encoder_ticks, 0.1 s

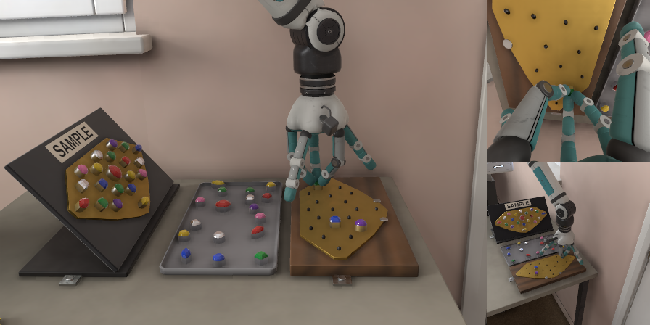R joints -25 72 64 0 44 -109, 659 275 783, 0 0 -100, -68 73 0, 5, tips 0 -10 145, 102 -33 138, 7 8 146, -7 8 146, -102 -33 138. Torso joints 758. Base. Camera 598 -587 1100, -8 95 -31, 100 6 -5
1769,2865,2776,2049,2547,813,5,0,-10,145,102,-33,138,7,8,146,-7,8,146,-102,-33,138,758,0,0,2048

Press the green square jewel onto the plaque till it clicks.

1766,2827,2825,2049,2537,833,7,0,-10,145,106,-34,135,8,10,146,-6,9,146,-103,-34,138,758,0,0,2048
